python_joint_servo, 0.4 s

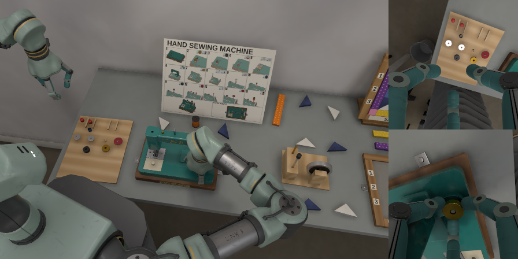R joints 76 41 -86 118 -140 102 76, 455 -157 74, 12 7 -99, -85 52 -7, 26, tips 0 -21 145, 19 11 144, -18 10 144. L joints 122 63 -104 114 -113 120 -12, 410 336 286, 1 0 -100, 93 -37 1, 41, tips 0 29 147, 24 -14 146, -25 -14 146. Torso joints 410. Base. Camera 3 -353 1047, 51 25 -83, 45 -89 1
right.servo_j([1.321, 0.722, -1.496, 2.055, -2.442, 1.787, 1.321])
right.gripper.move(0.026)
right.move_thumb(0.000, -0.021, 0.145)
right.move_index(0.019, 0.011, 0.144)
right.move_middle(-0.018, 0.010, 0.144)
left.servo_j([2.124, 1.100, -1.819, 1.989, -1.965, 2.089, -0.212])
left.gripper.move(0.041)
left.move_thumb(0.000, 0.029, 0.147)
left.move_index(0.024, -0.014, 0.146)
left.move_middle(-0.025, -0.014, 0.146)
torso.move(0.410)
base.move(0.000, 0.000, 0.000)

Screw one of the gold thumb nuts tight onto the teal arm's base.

right.servo_j([1.345, 0.714, -1.517, 2.022, -2.390, 1.775, 1.183])
right.gripper.move(0.036)
right.move_thumb(0.000, -0.026, 0.148)
right.move_index(0.023, 0.013, 0.147)
right.move_middle(-0.022, 0.013, 0.147)
left.servo_j([2.124, 1.099, -1.820, 1.989, -1.964, 2.089, -0.212])
left.gripper.move(0.042)
left.move_thumb(0.000, 0.029, 0.146)
left.move_index(0.025, -0.014, 0.146)
